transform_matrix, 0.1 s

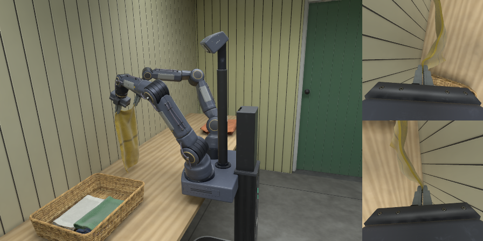R 588 -126 1258, 48 2 -88, 88 -3 48, 2. L 585 76 1258, 47 -23 -85, -88 -7 -47, 3. Base. Camera -350 1312 1612, 38 -88 -28, -92 -38 -5
right matrix: 0.012 0.877 0.481 0.588 0.999 -0.025 0.020 -0.126 0.030 0.480 -0.877 1.258; gripper: 0.002
left matrix: -0.051 -0.881 0.471 0.585 -0.970 -0.069 -0.234 0.076 0.239 -0.468 -0.851 1.258; gripper: 0.003
base: 0.000 0.000 0.000

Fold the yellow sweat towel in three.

right matrix: 0.003 0.871 0.492 0.592 1.000 -0.011 0.012 -0.127 0.016 0.491 -0.871 1.262; gripper: 0.000
left matrix: -0.088 -0.875 0.475 0.590 -0.969 -0.036 -0.246 0.076 0.233 -0.482 -0.845 1.257
